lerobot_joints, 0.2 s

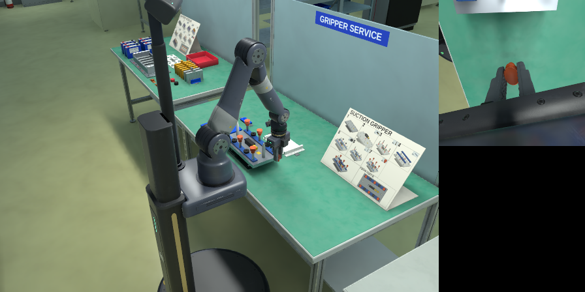R joints -4 35 114 0 31 79, 392 21 125, 0 0 -100, 96 26 0, 19. Torso joints 582. Base. Camera -483 -1179 1140, 37 76 -54, 88 -46 -5
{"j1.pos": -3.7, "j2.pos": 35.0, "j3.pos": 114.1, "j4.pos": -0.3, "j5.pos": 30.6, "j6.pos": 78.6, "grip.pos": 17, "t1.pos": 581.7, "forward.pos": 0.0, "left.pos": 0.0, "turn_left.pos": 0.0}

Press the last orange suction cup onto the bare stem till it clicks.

{"j1.pos": -10.9, "j2.pos": 29.3, "j3.pos": 113.9, "j4.pos": 0.1, "j5.pos": 36.8, "j6.pos": 85.5, "grip.pos": 0, "t1.pos": 581.6, "forward.pos": 0.0, "left.pos": -0.2, "turn_left.pos": 0.0}
